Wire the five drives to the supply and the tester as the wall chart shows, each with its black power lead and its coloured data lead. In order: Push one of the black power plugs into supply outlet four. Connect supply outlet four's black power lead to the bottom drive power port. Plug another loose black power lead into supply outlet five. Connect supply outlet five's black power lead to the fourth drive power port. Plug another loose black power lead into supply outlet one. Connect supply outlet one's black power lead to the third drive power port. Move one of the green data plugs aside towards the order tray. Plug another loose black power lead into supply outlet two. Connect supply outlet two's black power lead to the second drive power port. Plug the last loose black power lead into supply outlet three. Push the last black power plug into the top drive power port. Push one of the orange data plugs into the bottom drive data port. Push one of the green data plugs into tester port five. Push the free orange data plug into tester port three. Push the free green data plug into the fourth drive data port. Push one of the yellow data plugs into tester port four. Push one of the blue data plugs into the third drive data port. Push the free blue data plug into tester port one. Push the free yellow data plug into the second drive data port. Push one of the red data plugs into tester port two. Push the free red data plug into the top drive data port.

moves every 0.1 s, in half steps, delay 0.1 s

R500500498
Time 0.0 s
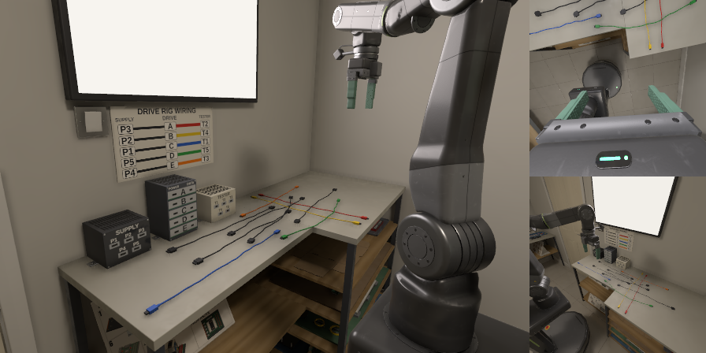C515 R571505473500600500567500575110e583455381

B504498502
B516493507
B531487514
B543483520
B549480523
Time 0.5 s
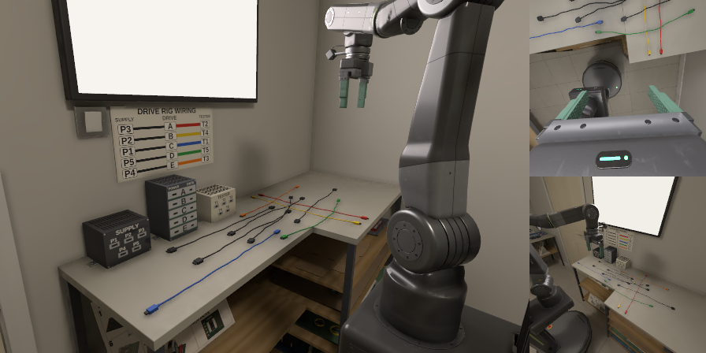C515 R564505480500600500565500576110e579455387

B549480523
B544482521
B534486516
B519492510
hold
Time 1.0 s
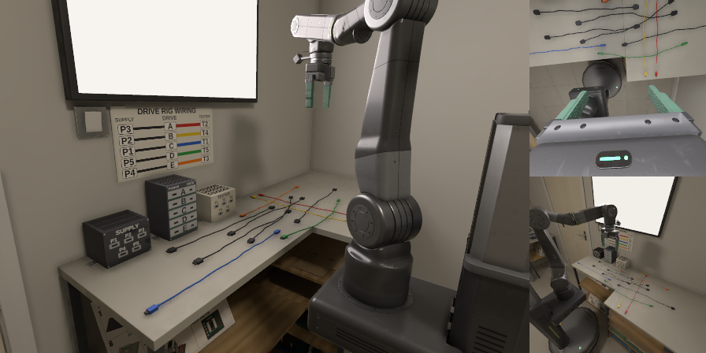C515 R544506501500600500559500581110e566455409

hold
hold
hold
hold
hold
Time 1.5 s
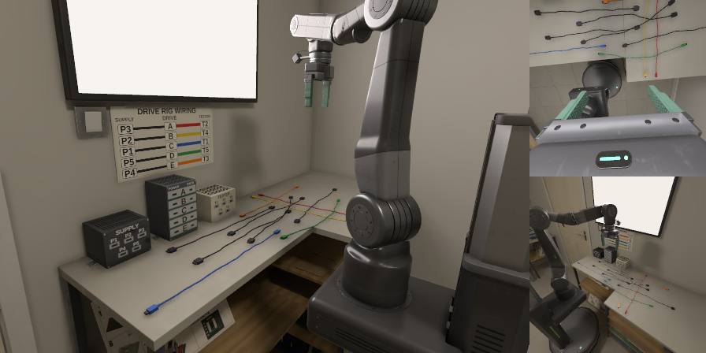C515 R544505500500600500558500581110e565455410

hold
R483516489502500504460
R464534481507500507460
R445552469509500513460
R432566462512500517500
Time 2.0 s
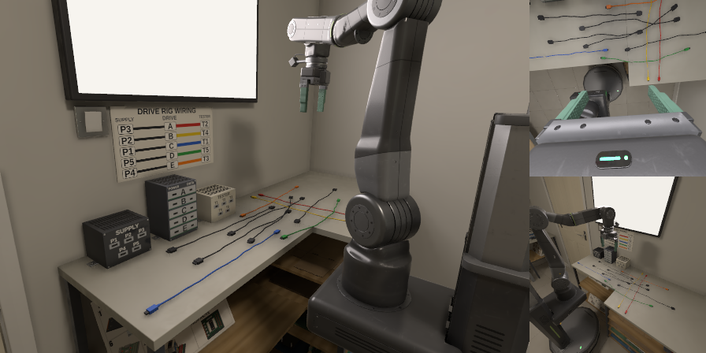C515 R538510497496600503558500581109e566454408

R424574458514500519460
R420578459514500521460
R418580459514500521469
R418580457514500521500
R418578457514500521500
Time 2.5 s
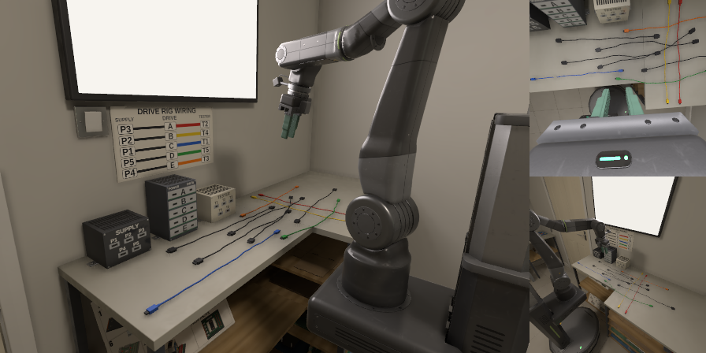C515 R517531487479597515558500581029e572455399

R418578459514500521500
R420576461514498519500
R426572462512498519500
R437560467510500517500
R452546474509500513500
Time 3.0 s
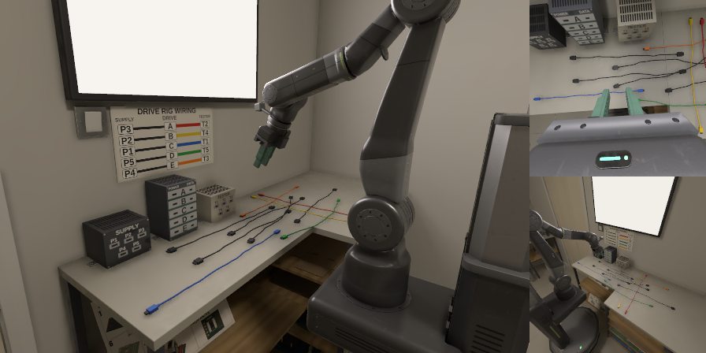C515 R497552476463589526558500581029e573455401

R473526484
hold
hold
hold
hold
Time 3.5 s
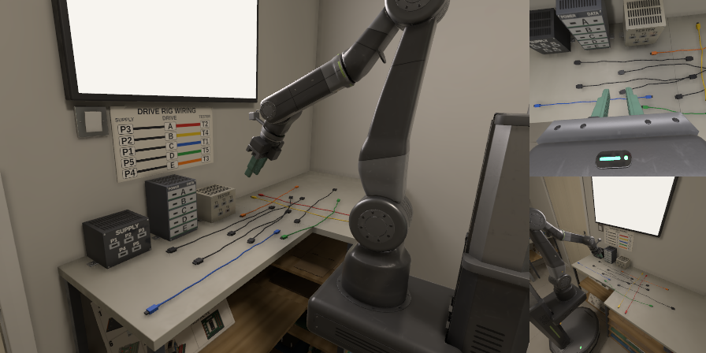C515 R492556474459587529558500581029e571454403

hold
R500508500e500508500
R500522500e500522500
R500538500e498536500
R500548500e496542502
R500550500e494542503
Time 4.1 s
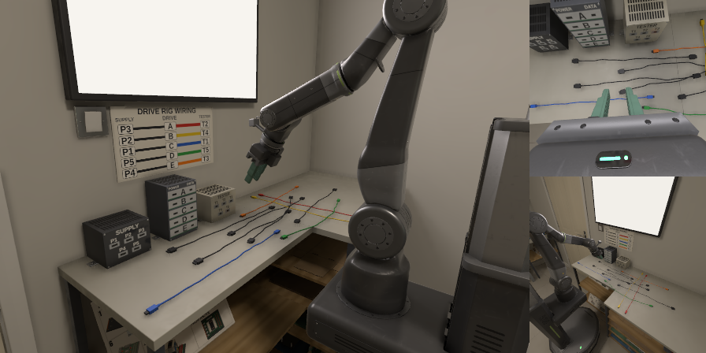C515 R492563474459587529558500581029e570459403

R500546500e496540502
R500540500e500540500
R500538500e502542500
R500538500e502542498
R500540500e500542500
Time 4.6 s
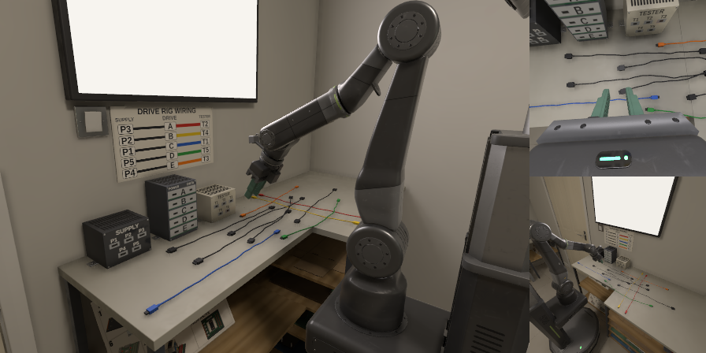C515 R492575474459587529558500581029e569470404

R500538500e502542498
R500530500e508542495
Re508526495
hold
hold
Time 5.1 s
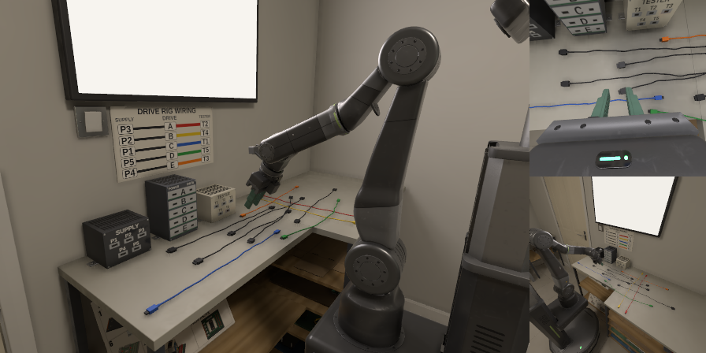C515 R492582474459587529558500581029e571480403

hold
hold
R495508488500490500500
R490514477500478500500
R483520467500468500500
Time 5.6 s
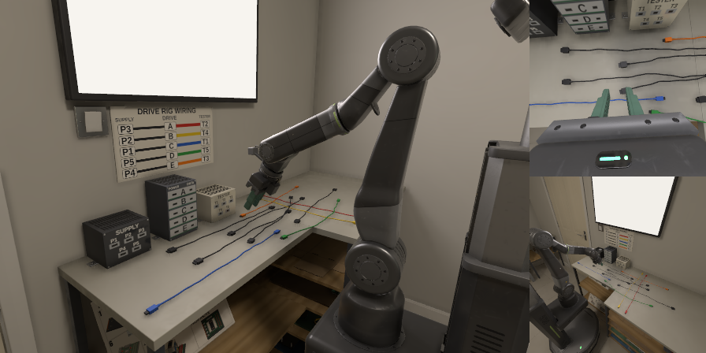C515 R491583472458587527554500584029e570480403

R478524460500460500500
R474528454500452500500
R474530452498450500500
R472530454498448500500
R470528456500448502500
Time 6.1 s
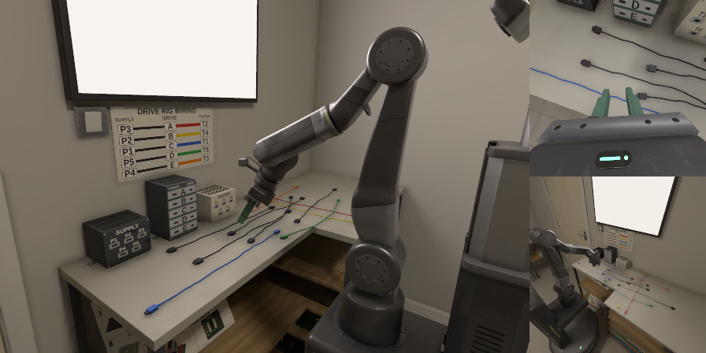C515 R484590461451587508516500599029e566480406

R468528459500448500500
R468528461500448500500
R467526465500448500500
R463524469500448500500
R460524475498448500500
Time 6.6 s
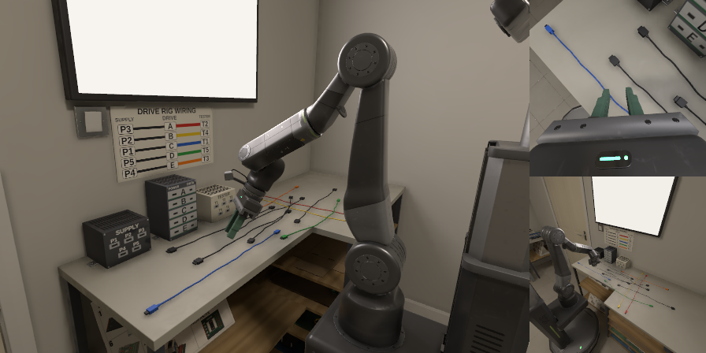C515 R475598450453587484468500595029e554481413

R456522482498450500500
R451520488500450500500
R449518492500452502500
R453518496500458502500
R461520495500464500500
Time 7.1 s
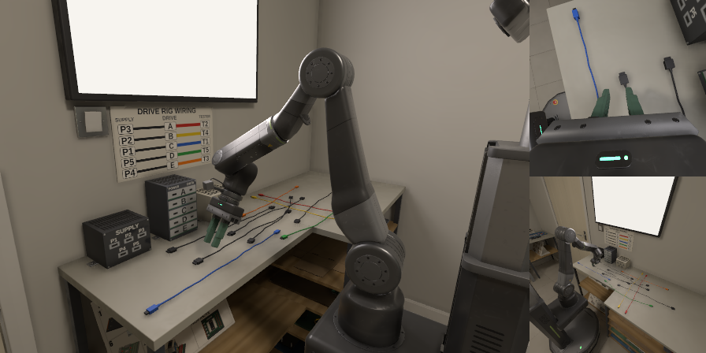C515 R462603447465586464429500570029e536486423

R473520492500476500500
R483518491500488500500
R492514495500494500500
R498508496
R500504498
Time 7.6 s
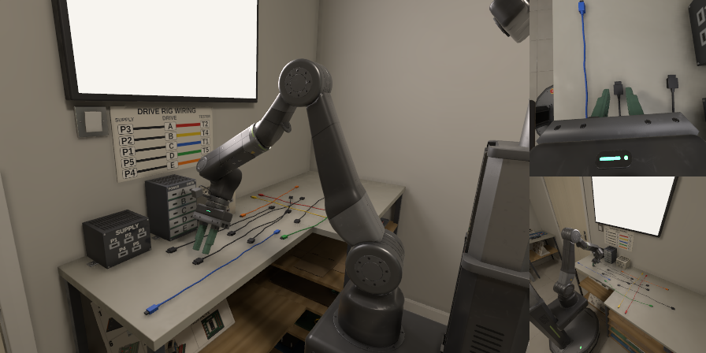C515 R456608445472587459418501557029e525491427

R502502498
hold
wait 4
R504498498
hold
hold
